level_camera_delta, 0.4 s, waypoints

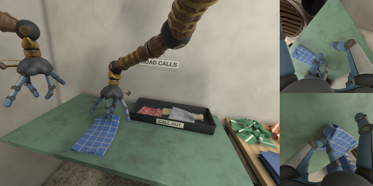R -154 428 707, -8 94 -33, -24 -34 -91, 0, tips 0 -12 182, 115 0 177, 0 8 183, -116 0 177. L -457 278 619, 0 100 0, -97 0 22, 40, tips 0 30 179, 146 0 158, 0 -29 179, -146 0 157. Base. Camera 485, 2 36 93, 100 -6 0

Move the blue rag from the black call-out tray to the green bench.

R504501514500500500500t500519489i500500500m500476487r500500500 L500500500500499500501t500499500i500500500m500501500r500500500 B500499500
